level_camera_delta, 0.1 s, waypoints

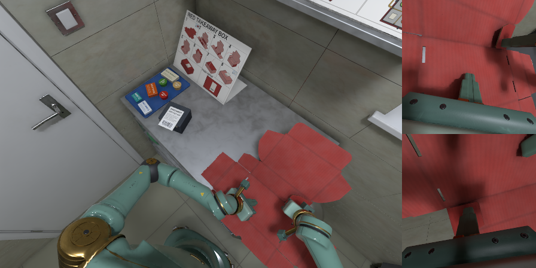R 321 780 83, 17 89 42, -76 -15 63, 0. L 178 802 99, 68 72 12, 45 -29 -84, 0. Base. Camera 1670, -4 89 46, 100 4 0

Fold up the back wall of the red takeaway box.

R501501500500500501500 L501509499499500503501 B500500500
